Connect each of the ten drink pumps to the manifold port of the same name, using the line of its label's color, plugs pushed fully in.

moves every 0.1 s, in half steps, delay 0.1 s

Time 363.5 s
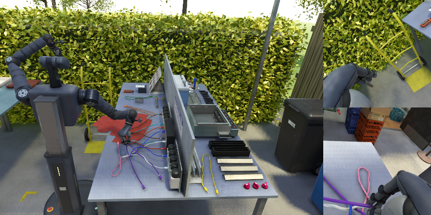C527 R446736563516598486433501425000t517537625i525553627m508550626r490542556l478542551e408721646 L279624706500600500506500400096t515512623i521394624m504394625r487393622l472396602e222616642

R492424509498508498500e541452521
R493424507496508497500e538456517
R492422509496508497500e537450521
R494422511494506497500e531454518
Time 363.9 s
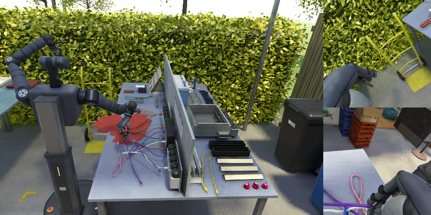C527 R444717565517597483428501431000t517537625i525553627m508550626r490543556l478542551e417711651 L279624706500600500506500400096t515512623i521394624m504394625r487393622l472396602e222615642

R496424513493504495500e524456516
R496424513493502493500e517456519
R496424513491502492500e514466511
R498424514489500492500
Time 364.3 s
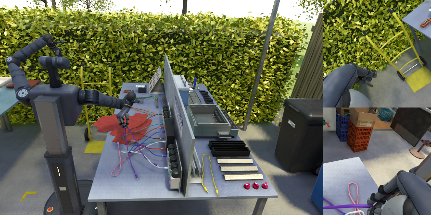C527 R443700568521595478426501433000t517537625i525553626m508550626r490543556l478542551e423700655 L279624706500600500506500400096t515512623i521394624m504394625r487393622l472396602e222615642

R499424516490500490500
R499424516490500490500e512464512
R498426514489500492500e509458516
R498426514489500492500
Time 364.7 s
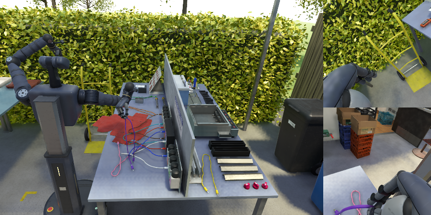C527 R443682571527592470425501433000t517537625i525553626m508550626r490543556l478542551e426694656 L279624706500600500506500400096t515512623i521394624m504394625r487393622l472396602e222615642

R499426516490500490500
R501428516490498490500
R503430519492498490500
R506432521491498492500e504458515
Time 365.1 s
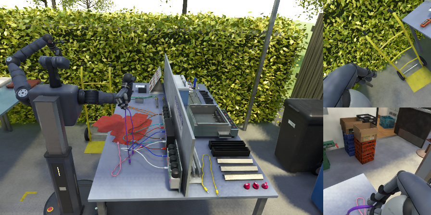C527 R443666574534587463426500433000t517537625i525553626m508550626r490543556l478542551e430688656 L279624706500600500506500400096t515512623i521394624m504394625r487393622l472396602e222615642

R506434523489498492500e494458521
R506436525490496490500
R506436523492496490500
R508436522491496492500
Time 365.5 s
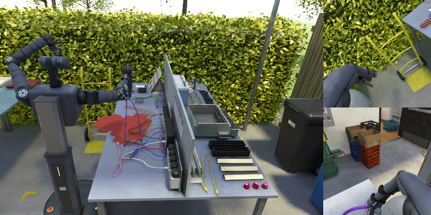C527 R444651580540582458427501432000t517537625i525553626m508550626r490543556l478542551e430679658 L279624706500600500506500400096t515512623i521394624m504394625r487393622l472396602e222615642

R510438522491496492500
R508438522492496490500
R506438523492498490500
R506440523491498492500
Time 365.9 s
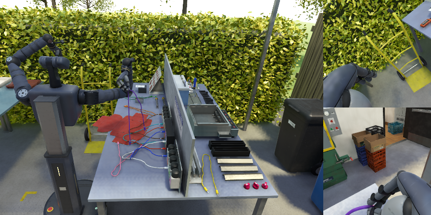C527 R446636584546576454429501430000t517537625i525553626m508550626r490543556l478542551e433672658 L279624706500600500506500400096t515512623i521394624m504394625r487393622l472396602e222615642

R505448519491496492500
R504470511
R502490502
hold
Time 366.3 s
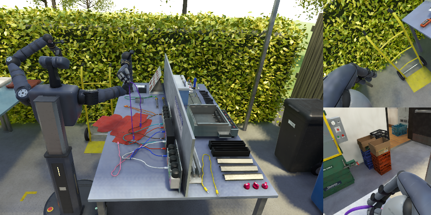C527 R447625589551571451430500428000t517537625i525553626m508550626r490543556l478542551e434667658 L279624706500600500506500400096t515512623i521394624m504394625r487393622l472396602e222615642

hold
hold
R500500500
hold
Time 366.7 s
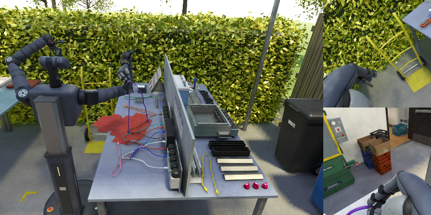C527 R448625588551571451430500428000t517537625i525553626m508550626r490543556l478542551e434667658 L279624706500600500506500400096t515512623i521394624m504394625r487393622l472396602e222615642

hold
hold
hold
hold
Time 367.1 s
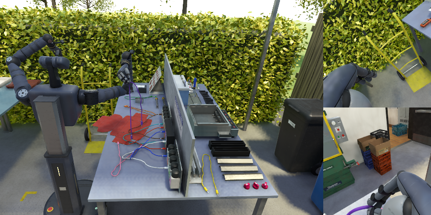C527 R448625588551571451430500428000t517537625i525553626m508550626r490543556l478542551e434667658 L279624706500600500506500400096t515512623i521394624m504394625r487393622l472396602e222615642

hold
hold
hold
hold
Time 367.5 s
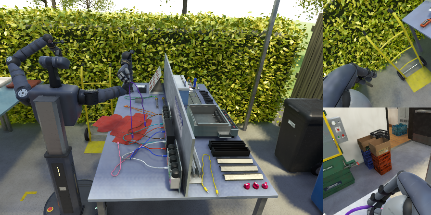C527 R448625588551571451430500428000t517537625i525553626m508550626r490543556l478542551e434667658 L279624706500600500506500400096t515512623i521394624m504394625r487393622l472396602e222615642

hold
hold
hold
hold
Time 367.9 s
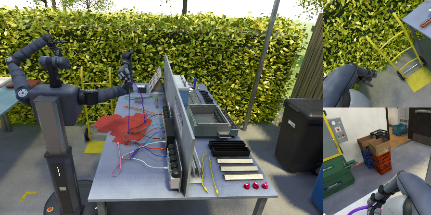C527 R448625588551571451430500428000t517537625i525553626m508550626r490543556l478542551e434667658 L279624706500600500506500400096t515512623i521394624m504394625r487393622l472396602e222615642

hold
hold
hold
hold
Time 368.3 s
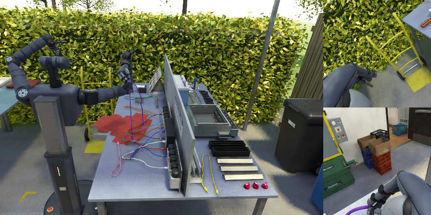C527 R448625588551571451430500428000t517537625i525553626m508550626r490543556l478542551e434667658 L279624706500600500506500400096t515512623i521394624m504394625r487393622l472396602e222615642

hold
hold
hold
hold
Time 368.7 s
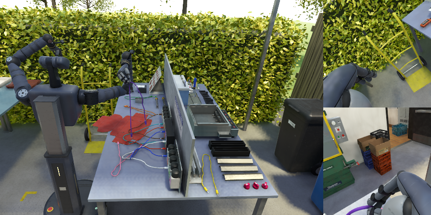C527 R448625588551571451430500428000t517537625i525553626m508550626r490543556l478542551e434667658 L279624706500600500506500400096t515512623i521394624m504394625r487393622l472396602e222615642

hold
hold
hold
hold
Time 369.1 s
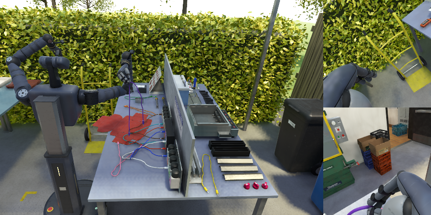C527 R448625588551571451430500428000t517537625i525553626m508550626r490543556l478542551e434667658 L279624706500600500506500400096t515512623i521394624m504394625r487393622l472396602e222615642

hold
hold
hold
hold
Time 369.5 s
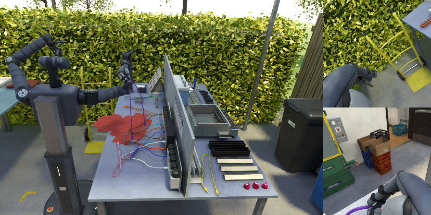C527 R448625588551571451430500428000t517537625i525553626m508550626r490543556l478542551e434667658 L279624706500600500506500400096t515512623i521394624m504394625r487393622l472396602e222615642

hold
hold
hold
hold
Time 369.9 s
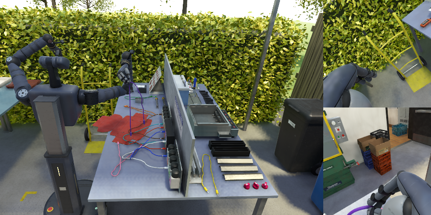C527 R448625588551571451430500428000t517537625i525553626m508550626r490543556l478542551e434667658 L279624706500600500506500400096t515512623i521394624m504394625r487393622l472396602e222615642

hold
hold
hold
hold
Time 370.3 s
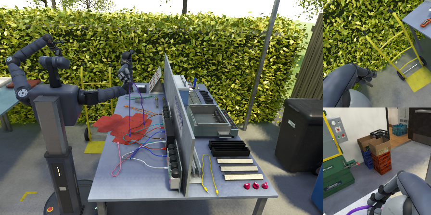C527 R448625588551571451430500428000t517537625i525553626m508550626r490543556l478542551e434667658 L279624706500600500506500400096t515512623i521394624m504394625r487393622l472396602e222615642

hold
hold
B505500500
B514500500
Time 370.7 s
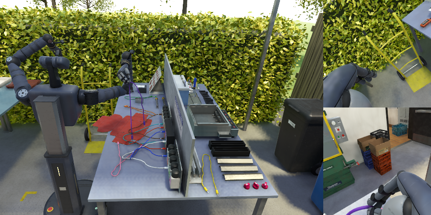C527 R448625588551571451430500428000t517537625i525553626m508550626r490543556l478542551e434667658 L279624706500600500506500400096t515512623i521394624m504394625r487393622l472396602e222615642

B523500500
B532500500
B541500500
B549500501
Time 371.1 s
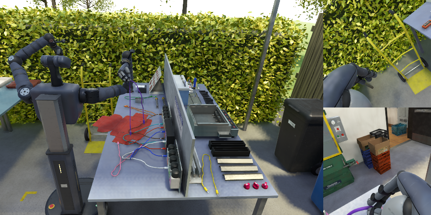C527 R447625597551571452430501428000t517537625i525553626m508550626r490543556l478542551e433667667 L279623714500600500506500400096t515512623i521394624m504394625r487393622l472396602e221615652

B554500501
B559500500
B563500500
B566500500
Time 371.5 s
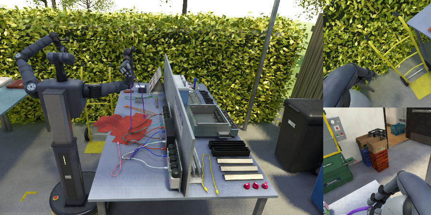C527 R445625621551571451430501428000t517537625i525553626m508550626r490543556l478542551e432667691 L277624738500600500507500400096t515512623i521394624m504394625r487393622l472396602e220615675

B567500500
B567500500
B565500500
B561500500
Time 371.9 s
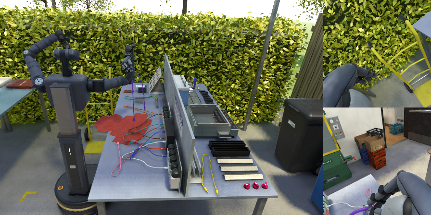C527 R444625652551571451430500428000t517537625i525553626m508550626r490543556l478542551e430667721 L275624769500600500507500400096t515512623i521394624m504394625r487393622l472396602e218615705

B557500501
B551500501
B544500500
B537500500
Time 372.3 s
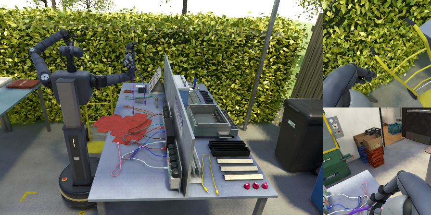C527 R442625678551571451431500428000t517537625i525553626m508550626r490543556l478542551e428667746 L273624795500600500507500400096t515512623i521394624m504394625r487393622l472396602e216615731

B528500500
B519500500
B509500500
hold
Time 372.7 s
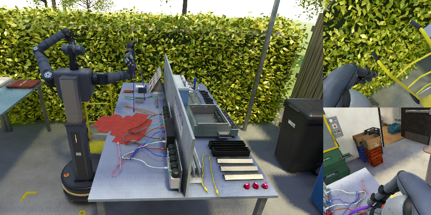C527 R441625691551571451431500428000t517537625i525553626m508550626r490543556l478542551e427667759 L272624808500600500507500400096t515512623i521394624m504394625r487393622l472396602e215615744

hold
hold
hold
hold
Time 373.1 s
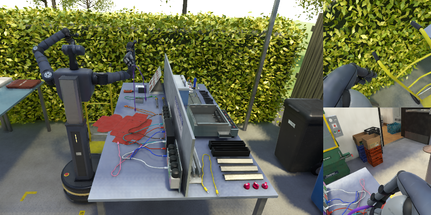C527 R441625690551571451431501428000t517537625i525553626m508550626r490543556l478542551e427667760 L272624807500600500507500400096t515512623i521394624m504394625r487393622l472396602e215615744

hold
R504514523502496502500e467506529
R510532546502490502500e441522547
R510542569502486502500e426528550
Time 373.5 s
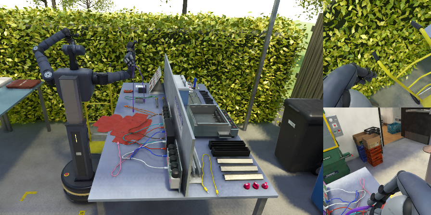C527 R441627693551572452431500427000t517537625i525553626m508550626r490543556l478542551e424667763 L272624808500600500507500400096t515512623i521394624m504394625r487393622l472396602e215615744

R511546579503486505500e416528550
R514548582503486505500e415526544
R515550578503486505500e417520536
R514556569505488507500e411516533
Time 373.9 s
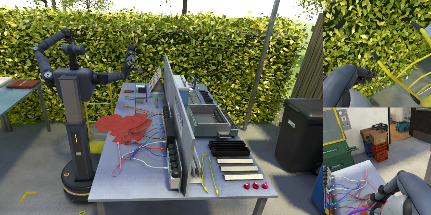C527 R444637710554574459440500420000t517537625i525553626m508550626r490543556l478542551e407674773 L272624808500600500507500400096t515512623i521394624m504394625r487393622l472396602e215616744

R512566557505490507500e421518523
R505578531507498507500e437520513
R498586502510508510500e459524505
R488584476513514517500e488522498
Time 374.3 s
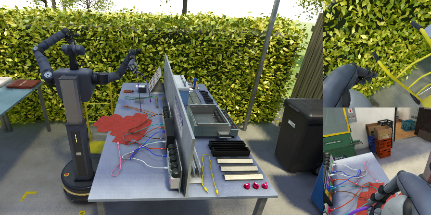C527 R446652722552578465444500417000t517537625i525553626m508550626r490543556l478542551e389679778 L272624808500600500507500400096t515512623i521394624m504394625r487393622l472396602e215615744

R481578458517518521500e507516495
R477574447519522520500e504494501
R471570442517522517500e499480504
R468566442516520515500e508484501
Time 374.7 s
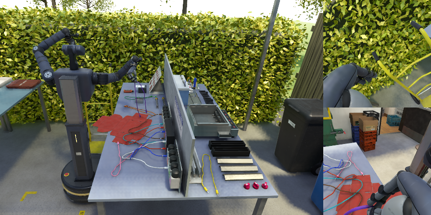C527 R442671714536588469433501425000t517537625i525553626m508550626r490543556l478542551e388681778 L272624808500600500507500400096t515512623i521394624m504394625r487393622l472396602e215615744

R468564442514520515500e510476504
R468566442514522513500e520478499
R470568442514522511500e534496492
R470568440511522508500e539510488
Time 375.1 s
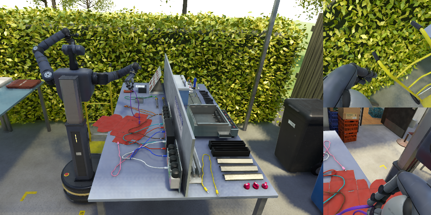C527 R434686701521594475422501437000t517537625i525553626m508550626r490543556l478542551e391677778 L272624808500600500507500400096t515512623i521394624m504394625r487393622l472396602e215615744

R470570442507522505500
R469570444507524505500
R467570445508524503500
R469570444506524503500
